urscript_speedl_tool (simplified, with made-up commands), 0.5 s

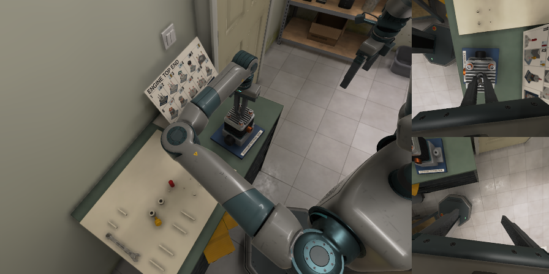R 525 661 648, 0 100 0, 79 0 62, 128. L 94 793 600, 0 100 0, -87 0 50, 17. Base. Camera 988, -6 86 52, 100 6 0

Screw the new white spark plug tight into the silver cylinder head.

right: speedl(in_tool([0.000, 0.000, 0.000, 0.00, 0.00, 0.00]), a=5)
right: rq_move(0)
left: speedl(in_tool([-0.001, 0.001, 0.001, 0.00, 0.00, -0.66]), a=5)
left: rq_move(192)
set_base([0.000, 0.000, 0.000])
